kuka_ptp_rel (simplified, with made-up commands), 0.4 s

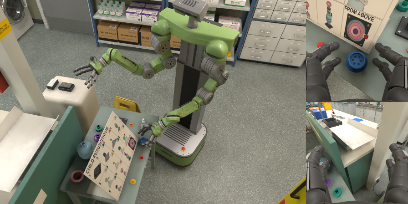R joints 34 -22 81 80 43 -79 98, 587 -442 368, 93 -24 -28, -25 -97 0, 126, tips 18 -74 147, 18 74 147, -18 74 147, -18 -74 147. L joints -13 -37 68 69 40 -61 77, 559 5 56, 64 -48 -60, -60 -80 0, 71, tips 18 44 147, 18 -44 146, -18 -44 146, -18 44 146. Torso joints 621. Base. Camera 1248 571 1392, -55 -39 -74, -58 81 0

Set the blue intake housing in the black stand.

L: PTP_REL {A1 -0.13, A2 0.81, A3 -1.62, A4 -0.78, A5 -0.10, A6 2.37, A7 -1.79}
L: GRIP(52.9)
L: SET_thumb({thumb_x 0.0, thumb_y -12.0, thumb_z 0.0})
L: SET_index({index_x 0.0, index_y 12.3, index_z -0.7})
L: SET_middle({middle_x 0.0, middle_y 12.3, middle_z -0.7})
L: SET_ring({ring_x 0.0, ring_y -12.3, ring_z -0.7})
